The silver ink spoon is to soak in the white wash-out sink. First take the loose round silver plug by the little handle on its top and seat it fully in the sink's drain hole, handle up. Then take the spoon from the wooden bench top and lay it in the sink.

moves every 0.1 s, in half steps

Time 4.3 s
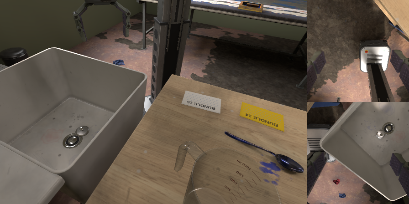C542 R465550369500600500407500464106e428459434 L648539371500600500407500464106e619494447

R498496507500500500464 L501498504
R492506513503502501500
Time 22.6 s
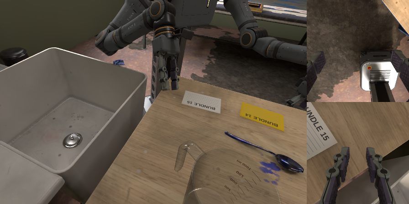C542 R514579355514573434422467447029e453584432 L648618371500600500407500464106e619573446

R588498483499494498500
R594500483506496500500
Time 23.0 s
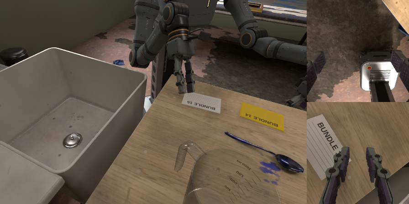C542 R529579352518573434424468444029e490599433 L648618371500600500407500464106e619573447

R625490434527492511500
R626486419533490514500
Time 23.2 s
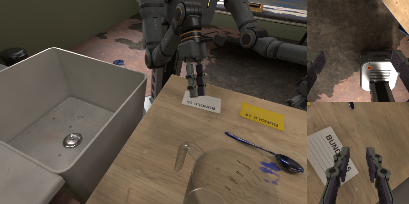C542 R537579347517578439425470441029e508596430 L648618371500600500407500464106e619573447

R622486407537488514500
R611484401543486512500
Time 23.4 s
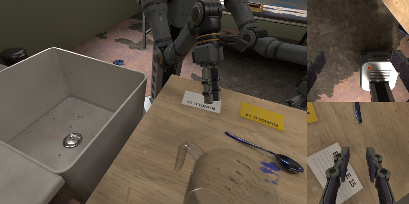C542 R544578342516582445427473437029e519589423 L648618371500600500407500464106e619574447

R596486402544486510500
R580488403544488505500
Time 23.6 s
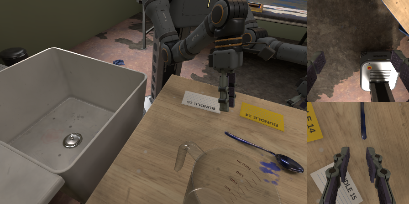C542 R555577333515590458431479431029e524579414 L648619371500600500407500464106e619574447

R564492413541488502500
R548498426536490500500
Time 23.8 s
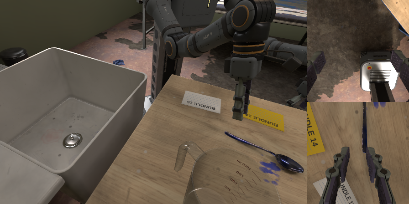C542 R561577325514594470434486426029e525567406 L648619371500600500407500464106e619574447

R535502438529492498500
R522512454523494498500
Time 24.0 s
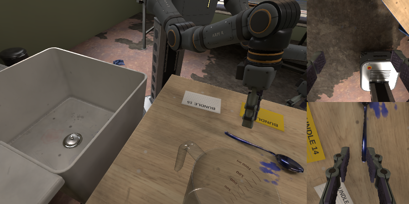C542 R565577320514597479436493423029e526555401 L648619371500600500407500464106e619574447

R511528473514496497500
R502534489
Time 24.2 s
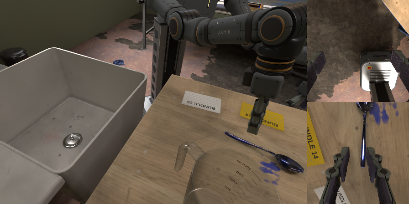C542 R566578318515598483437496422029e526545398 L648618371500600500407500464106e619574447

R497530497
hold
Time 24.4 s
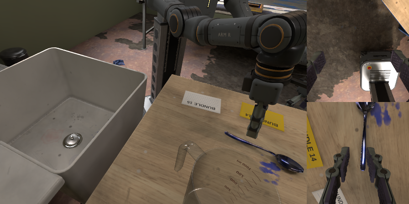C542 R566581317515598485438498422029e526544398 L648618371500600500407500464106e619574447

hold
hold
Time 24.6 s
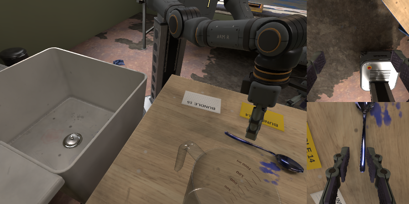C542 R566582316516598485438498422029e525545398 L648618371500600500407500464106e619574447

hold
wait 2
R496498506
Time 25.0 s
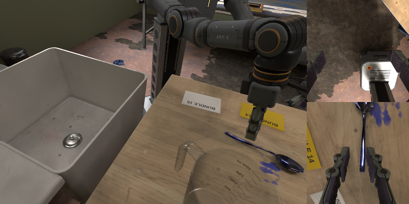C542 R566583316516598485437498422029e525545398 L648618371500600500407500464106e619574447

R494498506
hold
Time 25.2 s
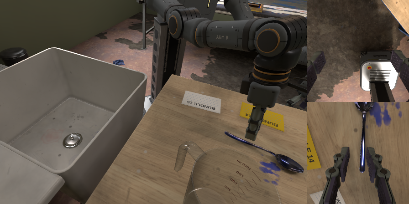C542 R566583316516598485437498422029e525545398 L648618371500600500407500464106e619574447

hold
hold
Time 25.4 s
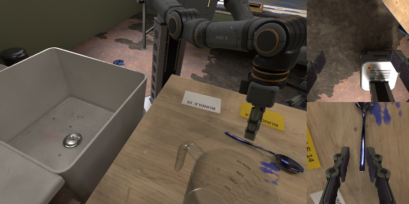C542 R566583316516598485437498422029e525546398 L648618371500600500407500464106e619574447

hold
R495514493
R492530484502498499500
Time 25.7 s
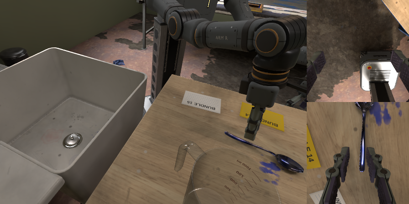C542 R566583316516598485437498422029e525546398 L648618371500600500407500464106e619574447

R492542484
R492542490
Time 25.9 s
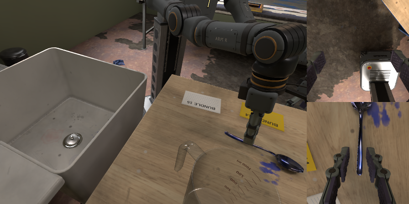C542 R565586314516598486438499422029e525541397 L648618371500600500407500464106e619574447

R496528499
hold
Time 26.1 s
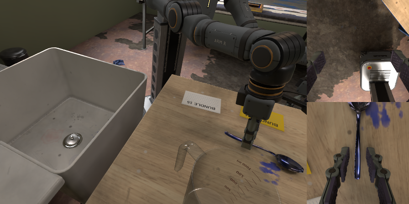C542 R565589313516598486438499422029e524540397 L648619371500600500407500464106e619574447

R498504507498500501500
R498500507498500501470
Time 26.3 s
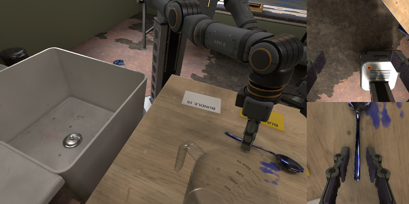C542 R565590313516598486438499421029e524539397 L648618371500600500407500464106e619574447

hold
hold
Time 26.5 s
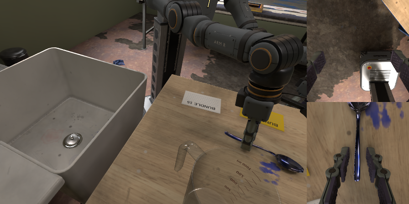C542 R565590313516598486438499421029e524540397 L648618371500600500407500464106e619574447

hold
hold
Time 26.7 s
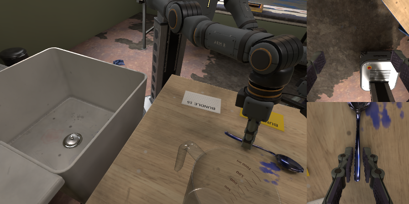C542 R565590313516598486438499421010e524540397 L648618371500600500407500464106e619574447

hold
hold
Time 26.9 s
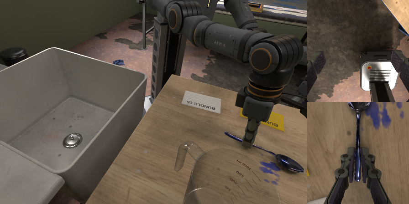C542 R565590313516598486438499421009e524540397 L648618371500600500407500464106e619574447

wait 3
R497498510
hold
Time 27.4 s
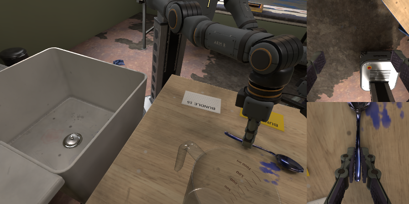C542 R565590313516598486438499422009e524541397 L648618371500600500407500464106e619574447

hold
hold
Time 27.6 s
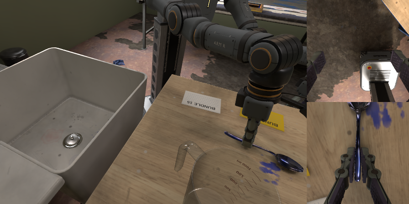C542 R565590313516598486438498422009e524542397 L648618371500600500407500464106e619574447

R496498508
hold
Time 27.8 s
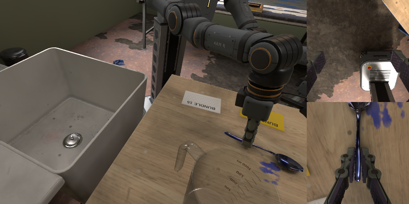C542 R565590314516598486438499422009e524542397 L648618371500600500407500464106e619574447

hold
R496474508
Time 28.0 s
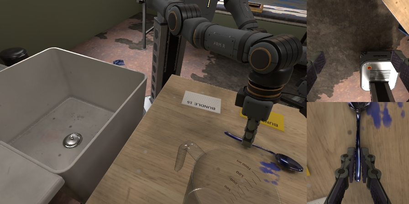C542 R565590314516598486438499421009e524542397 L648618371500600500407500464106e619574447

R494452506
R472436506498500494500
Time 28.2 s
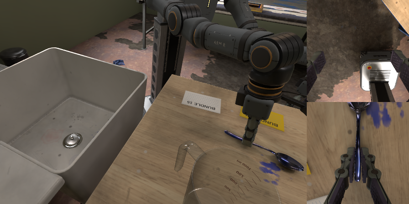C542 R565588314516598486438499421009e524542397 L648619371500600500407500464106e619574447

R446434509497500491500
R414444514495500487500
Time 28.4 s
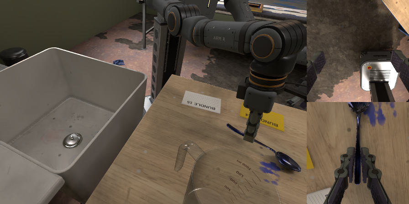C542 R563583314517597485438499422010e523544397 L648619371500600500407500464106e619574447

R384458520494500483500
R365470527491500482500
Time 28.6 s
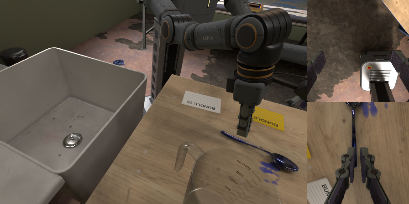C542 R556579314521596483438500422003e518552397 L648618371500600500407500464106e619574447

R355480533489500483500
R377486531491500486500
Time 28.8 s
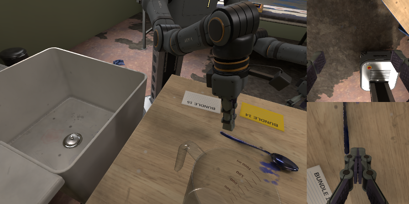C542 R545577316526595480438501422000e510560398 L648618371500600500407500464106e619574447

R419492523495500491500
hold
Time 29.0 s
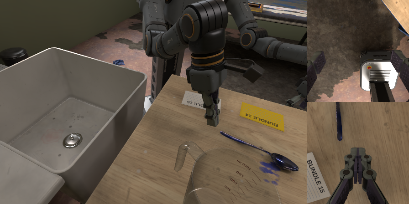C542 R537576318529593478438501422000e503565399 L648618371500600500407500464106e619574447

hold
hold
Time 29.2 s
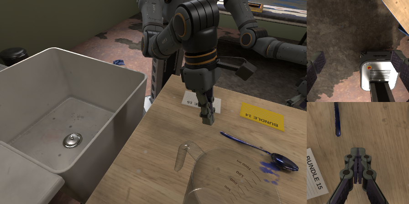C542 R535576319530593478438501422000e501566399 L648618371500600500407500464106e619573447

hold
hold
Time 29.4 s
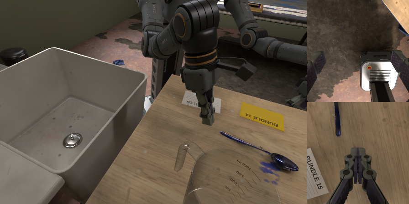C542 R535576319530593478438501422000e501566399 L648618371500600500407500464106e619574447

R519496500501500504530
R541494496505500507500
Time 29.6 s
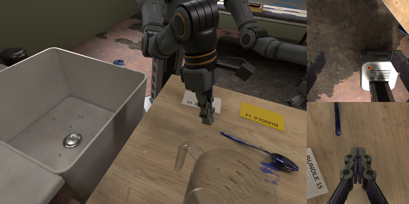C542 R535576319529593478437501422000e502566399 L648618371500600500407500464106e619574447

R572492493508498512500
R593490492512498515500
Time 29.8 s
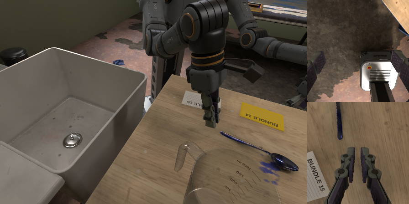C542 R539576318527594480438502422016e506563398 L648618371500600500407500464106e619574447

R610492492511498519500
R617496494511498519500
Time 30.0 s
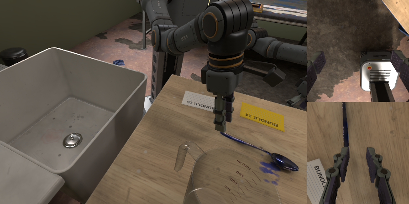C542 R547576317524596484438502422030e513557397 L648618371500600500407500464106e619574447

R610508499509498518500
R592520503506498517500
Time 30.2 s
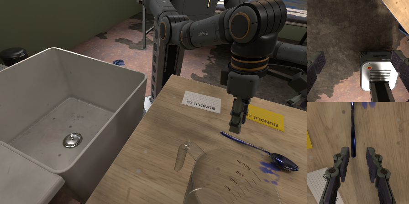C542 R556576316519597487438501421030e519548396 L648618371500600500407500464106e619574447

R561534506
R532540506
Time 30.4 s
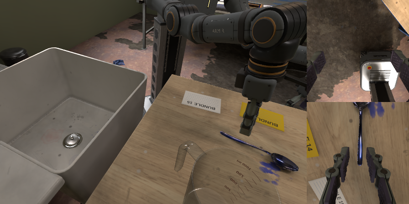C542 R562578316515598489439500421030e524541397 L648619371500600500407500464106e619574447

R510534505
hold
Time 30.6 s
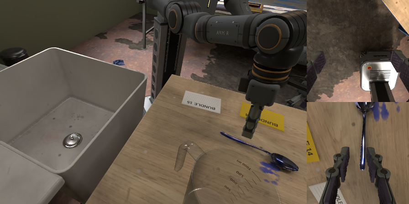C542 R563581316514598489439500421030e524541397 L648619371500600500407500464106e619574447

hold
hold
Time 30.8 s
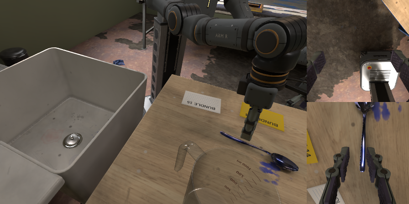C542 R563583316514598489439499421030e524542397 L648618371500600500407500464106e619574447

hold
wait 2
R497498503
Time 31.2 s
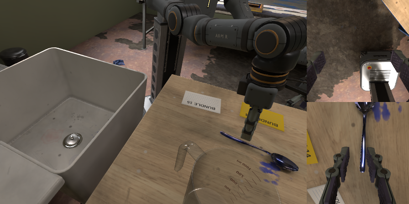C542 R564583316514598488439499421030e524542397 L648618371500600500407500464106e619574447

R499498503
hold
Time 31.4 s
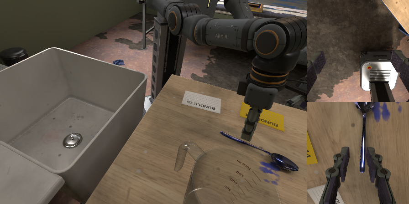C542 R564583316514598488439499421030e524542397 L648618371500600500407500464106e619574447

hold
hold
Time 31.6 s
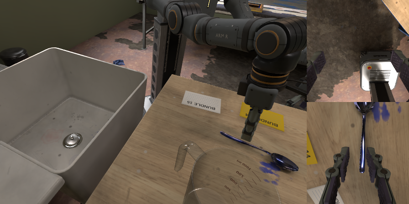C542 R564583316514598488439499421030e525541397 L648618371500600500407500464106e619574447

hold
R492514496500498500497
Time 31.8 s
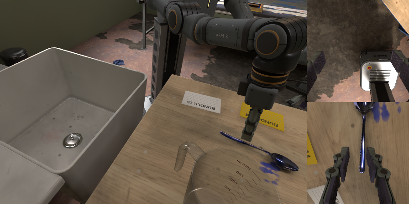C542 R564583316514598488439499421030e525541397 L648618371500600500407500464106e619574447

R488530490500496500500
R486540490500496500497e492442490
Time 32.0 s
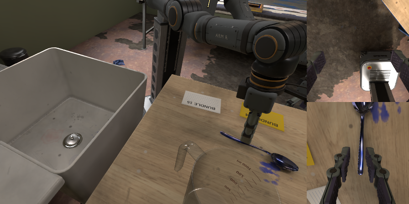C542 R563585314514598489440499420027e524538396 L648618371500600500407500464106e619574447

R490538495e495452493
R492526503e497474497
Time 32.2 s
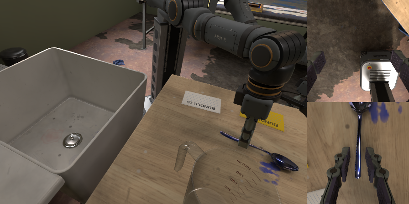C542 R563588314514598489440500420027e524534396 L648618371500600500407500464106e619573447

Re499486496
hold
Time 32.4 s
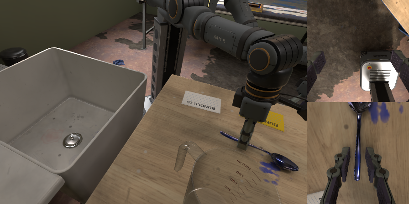C542 R562590313514598489440500420027e524532396 L648618371500600500407500464106e619573447

R496500508500500500473
hold
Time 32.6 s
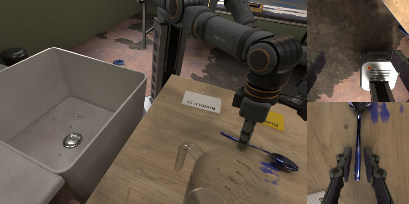C542 R562590313514598489440500420016e524532396 L648619371500600500407500464106e619573447

hold
R496498508
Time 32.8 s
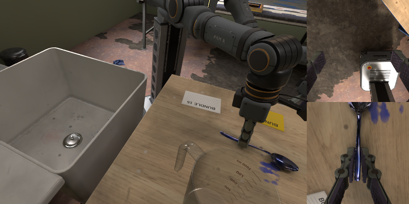C542 R562590313514598489440499420009e524532396 L648618371500600500407500464106e619573447

hold
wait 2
R496474508e500498500
